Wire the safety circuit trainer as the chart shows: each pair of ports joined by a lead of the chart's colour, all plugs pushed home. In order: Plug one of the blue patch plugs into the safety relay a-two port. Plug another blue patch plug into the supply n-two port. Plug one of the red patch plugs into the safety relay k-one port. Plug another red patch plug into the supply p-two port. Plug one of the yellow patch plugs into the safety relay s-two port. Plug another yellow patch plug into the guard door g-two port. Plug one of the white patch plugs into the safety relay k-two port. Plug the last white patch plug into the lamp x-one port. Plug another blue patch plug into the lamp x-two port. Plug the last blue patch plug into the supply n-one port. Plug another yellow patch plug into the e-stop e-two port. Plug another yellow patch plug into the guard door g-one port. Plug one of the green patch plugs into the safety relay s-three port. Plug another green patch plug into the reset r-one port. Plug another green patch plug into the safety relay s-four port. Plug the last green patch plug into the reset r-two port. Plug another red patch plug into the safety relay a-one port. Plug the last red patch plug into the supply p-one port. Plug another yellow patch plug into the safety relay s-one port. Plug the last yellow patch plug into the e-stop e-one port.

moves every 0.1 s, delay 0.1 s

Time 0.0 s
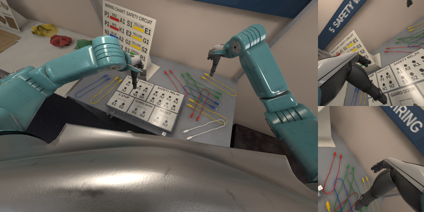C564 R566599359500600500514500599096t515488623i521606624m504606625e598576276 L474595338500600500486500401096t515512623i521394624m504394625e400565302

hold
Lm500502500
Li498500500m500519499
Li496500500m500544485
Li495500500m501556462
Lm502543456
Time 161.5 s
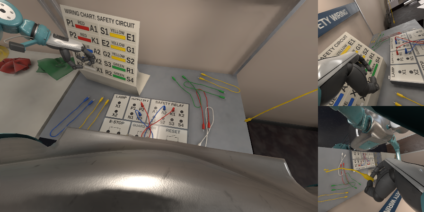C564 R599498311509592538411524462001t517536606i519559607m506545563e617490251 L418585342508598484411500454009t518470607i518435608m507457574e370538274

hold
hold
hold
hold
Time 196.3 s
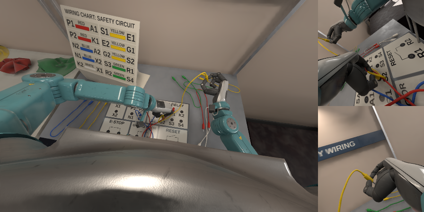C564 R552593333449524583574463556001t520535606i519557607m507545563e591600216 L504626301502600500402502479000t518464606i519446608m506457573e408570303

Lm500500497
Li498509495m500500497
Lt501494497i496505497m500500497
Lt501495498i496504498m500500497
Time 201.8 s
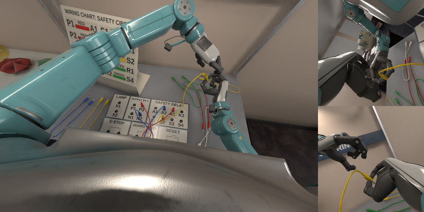C564 R552593333449524583574463556001t519535606i520557607m507545563e590600216 L550579332550587505449524583032t516486609i516421609m506456574e456549317

L500501500t501488498i501511499
L501501500t501489499i501511499
L501502500499500500500t500500499i500501499
L501504499499501499500t500500499i500502499m500500498
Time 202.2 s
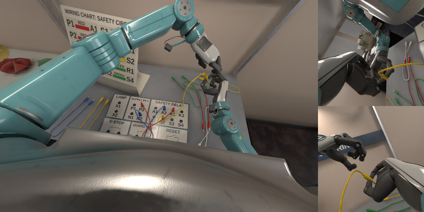C564 R552593333449524583574463556001t519535606i520557607m507545563e591600216 L550579332549587505449524583015t517474606i517432608m506456574e456549317

L501508499499501498500t500503500i500502500m500501500
L501511500499501498500t500498500
L500513500498501498500t500497501m500500501
L500515500498501498500t500496500
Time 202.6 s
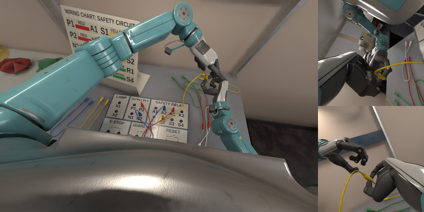C564 R552593333449524583574463556001t519535606i520557607m507545563e591600216 L551583332552586503451527583016t517476606i517434607m506457574e457551316

L501513500t500499500i500502500
L502510499t501497499i501505499m500500498
Ri500493497 Lt500501500i500501500m500500501
Lt500497499i500502499m500500499
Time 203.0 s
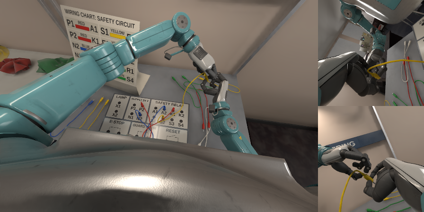C564 R552593333449524583574463556001t519535606i519557607m507545563e591600216 L551588332553585501452529583011t517472606i518437607m506456573e458555315

Lt500499501i499498501m500500501
hold
Lm500500501
Li500499500
Lt500498500i500503500
Lt501495500i501505500
Li501505500
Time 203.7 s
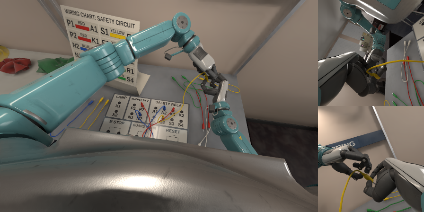C564 R552593333449524583574463556001t519535606i518557608m507545563e591600216 L551588332553585501452529583011t517471607i517435608m506457574e458555315

Lt500496500i501505500
Li501505500
Li500505500
Lt500498500i500505500
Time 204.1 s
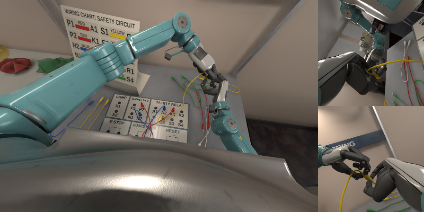C564 R552593333449524583574463556001t519535606i518557608m507545563e591600216 L551588332553585501452529583002t518466607i519442608m506457574e458555315

Lt500497499i500505499
Li501505499
Lt501499498i501503498
Lt501494496i502507496m500500497
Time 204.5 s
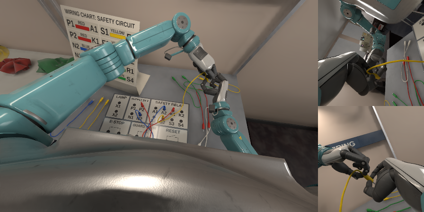C564 R552593333449524583574463556001t519535606i518557608m507545563e591600216 L551588332553585501452529583000t518464607i519446608m506457574e458555315

Lt501490494i502510493
Lm500500497
Li501510494m500500497
Lm500500497
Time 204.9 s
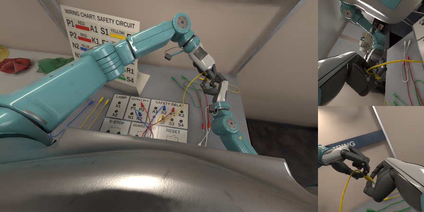C564 R552593333449524583574463556001t519535606i518557608m507545563e590600216 L551588331553585501452529583000t518464606i519446608m506457571e458555315

Lt501490495m500500497
Lm500500497
hold
Li501511494m500500497
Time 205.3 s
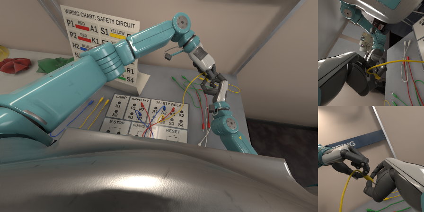C564 R552594333449524583574463556001t519535606i518557608m507545563e590600216 L551588332553585501452529583000t518464606i520446608m506456567e458555315

Rt500507496i501495497
Rt500503499i500498499 Lm500500497
Rt500499500i500501500
Ri500501500
Rt501498500i500502500 Lt501489494i501511493m500499499
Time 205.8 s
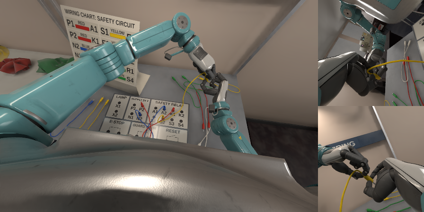C564 R552594333449524583574463556003t519533607i518558608m507545563e590600216 L551588332553585501452529583000t518464607i520447609m506456564e458555315

Rt501497501i500502500
Rt500495501i499505500m500500501
Rt499496500m500499505
Rt499499499m500500506
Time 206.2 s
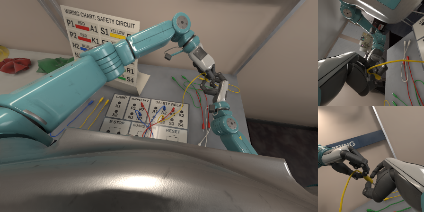C564 R552593333449524583574463556008t519530607i518562608m507544564e591600216 L551588332553585501452529583000t518464607i520447609m506455563e458555315

Rt499501499m500500506
Rm500500506
R503499496m500499505
R506498491
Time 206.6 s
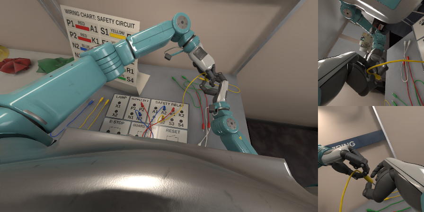C564 R552593333449524583574463556009t518530606i518564608m507544571e591600216 L551588332553585501452529583000t518464607i520447609m506455563e458555315

R512500489499499499500
R516504489497498498500
R514507489495497497500 L494498495500504501500
R509508490492495495500 L487496488501508503500e492494504
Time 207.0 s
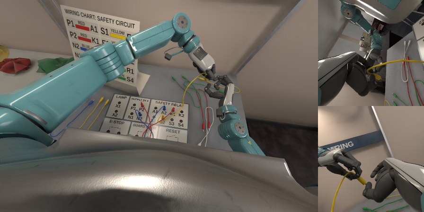C564 R557594328448527581572463559009t518530606i518564608m507543574e595596212 L551588331553585501452529583000t518464607i520447609m506455563e458555315

R505508490490493494500 L478498481501513504500e488494505
R504508490490493494500 L472502476501516505500
R503508490491493493500 L470506473501517506500
R503508489492492492500 L470507472501518507500
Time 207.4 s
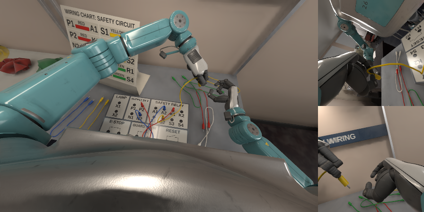C564 R560598324444542571563466570009t518530606i518564608m507543574e609586212 L541588322547588493468524591000t518464607i520447609m506455563e453553316

R503508489492492492500 L469509471501518507500
R502509489491492493500 L469511472502518506500
R502509489492491492500 L469512472503518506500e488501501
R502509489493491491500 L469512472503518506500e489500501
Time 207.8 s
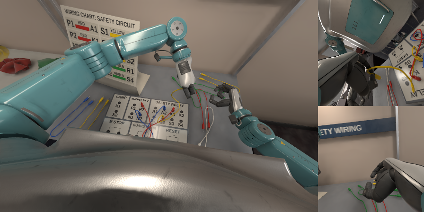C564 R560603319442557558550469581009t518530606i518564608m507543574e620575214 L528592310536592485490519598000t518464607i520447609m506455563e447555317

R501509489493491492500 L470512472503518506500e490503500
R501509489493491492500 L470514472503518506500e491503500
R501510489494490491500 L470515473504518505500
R501510488494490490500 L470514473504518505500
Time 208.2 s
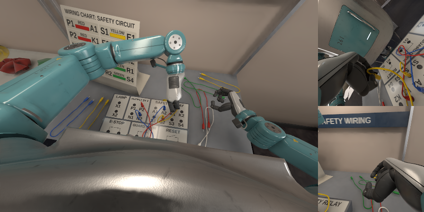C564 R561607313443569544535472589009t518530606i518564608m507543574e627564218 L514598298524596483514514598000t518464607i520447609m506455563e442556317

R501510488494490490500 L470515473504517505500
R501509488495489491500 L470517473505517505500
R501509487496489491500 L470519473505517504500
R501510487496488491500 L471520474505517504500
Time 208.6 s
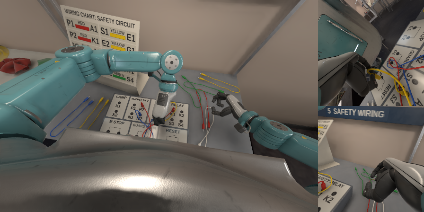C564 R562612307448580530517475595009t518530606i518564608m507543574e630555221 L501605286513598485538509592000t518464607i520447609m506455563e439558316

R500510487496488491500 L472522474506518504500e498503499
R500510487497488490500 L473524475506517503500e500505498
R500510486498488490500 L478523480505515502500
R499511486498487491500 L484522485504512502500
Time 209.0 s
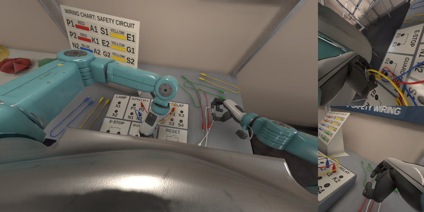C564 R562616301456588517496479598009t518530606i518564608m507543574e632550223 L489615276506599492560503580000t518464607i520447609m506455563e437560315

R499511486498487491500 L491518491502507501500
R500511486499486491500 L495513496
R500511486499486491500 L498508499
R499511485500486491500
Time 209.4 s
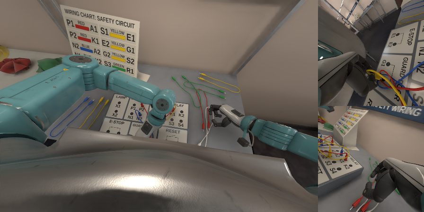C564 R562621295466594508474483595009t518530606i518564608m507543574e632548224 L485622273504600494567502575000t518464607i520447609m506455563e437564314

R499512484500485491500
R499512484500484491500 L500500500
R499512484501484492500
R498511484501484492500
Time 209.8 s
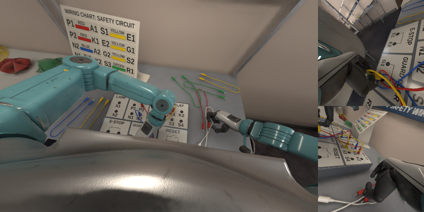C564 R562626288477597501452487587009t518530606i518564608m507543574e633547225 L485622273504600494566502575000t518464607i520447609m506455563e437564314

R498511483501484492500
R498512483501483493500
R498512482502483494500
R498512482502483494500
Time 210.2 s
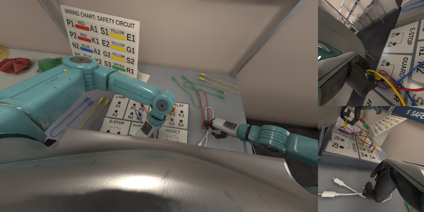C564 R562631282486599499434492575009t518530606i518564608m507543574e633547226 L485622273504600494566502575000t518464607i520447609m506455563e437564314

R498512481501482494500
R498512481501482494500
R497511481502482495500
R497510480501482496500
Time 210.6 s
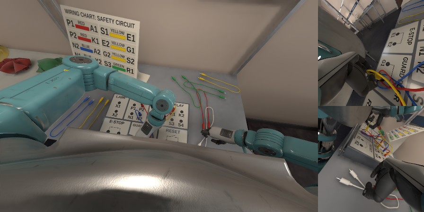C564 R561637273496600499415497552009t518530606i518564608m507543574e632548227 L485622273504600494566502575000t518464607i520447609m506455563e437564314

R498509481501487497500
R498507485501493498500
R498504490500497499500
R499501495
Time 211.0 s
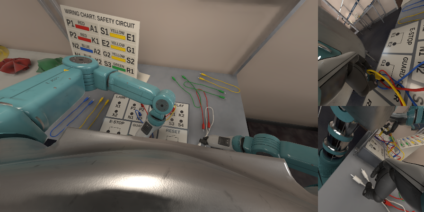C564 R560640266500600501407500537009t518530606i518564608m507543574e632549227 L485622273504600494566502575000t518464607i520447609m506455563e437564314

hold
hold
L499502500498500501500
L498504500496500502500
